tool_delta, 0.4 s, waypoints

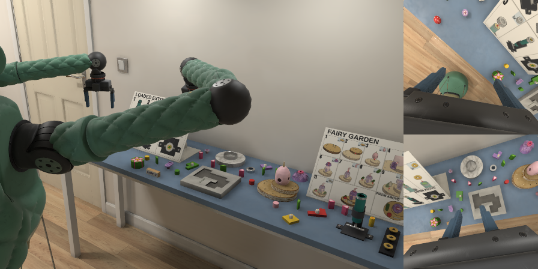R 1 474 1478, 17 93 34, 83 5 -55, 41. L -476 524 1710, 0 100 0, 100 0 -7, 110. Base. Camera 795, 1 36 93, 100 -2 0

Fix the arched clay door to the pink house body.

R474387609501510492500 L499500499500500500500 B500500500
